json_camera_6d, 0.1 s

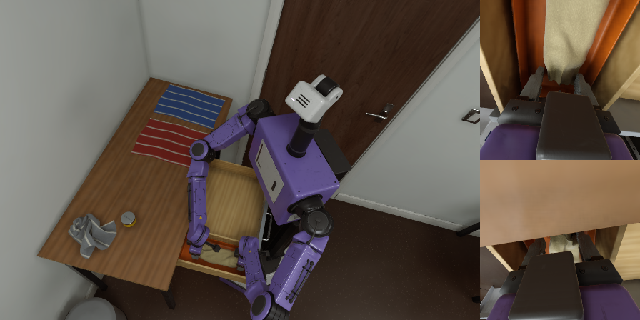R -195 411 1312, -14 56 82, 21 -79 58, 63. L 8 464 1313, -14 56 82, 20 -79 58, 63. Base. Camera 1365, 14 -56 -82
{"right": {"position": [-0.195, 0.411, 1.312], "rotation": [-0.969, -0.247, 0.007, 0.205, -0.790, 0.578], "gripper": 0.063}, "left": {"position": [0.008, 0.464, 1.313], "rotation": [-0.969, -0.246, 0.008, 0.205, -0.790, 0.579], "gripper": 0.063}, "base": [0.000, 0.000, 0.000]}

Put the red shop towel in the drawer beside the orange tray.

{"right": {"position": [-0.191, 0.393, 1.286], "rotation": [-0.969, -0.246, 0.007, 0.204, -0.790, 0.578], "gripper": 0.063}, "left": {"position": [0.009, 0.450, 1.293], "rotation": [-0.969, -0.246, 0.008, 0.205, -0.789, 0.579], "gripper": 0.063}, "base": [0.000, 0.000, 0.000]}
